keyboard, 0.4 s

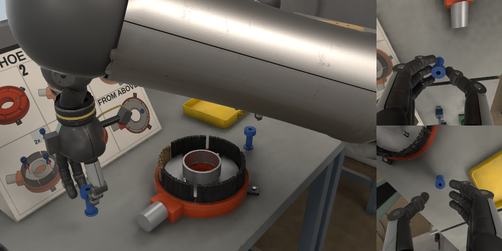R 146 479 858, 1 100 0, -38 0 92, 38, tips 0 -29 145, 23 27 146, 0 27 147, -23 27 147. L -170 485 575, 0 100 1, 60 1 -80, 22, tips 0 20 145, 23 -15 145, 0 -21 148, -23 -15 146. Base. Camera 593, 0 53 85, 100 0 0

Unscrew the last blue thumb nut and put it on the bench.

L> a2 f47 s1 x15
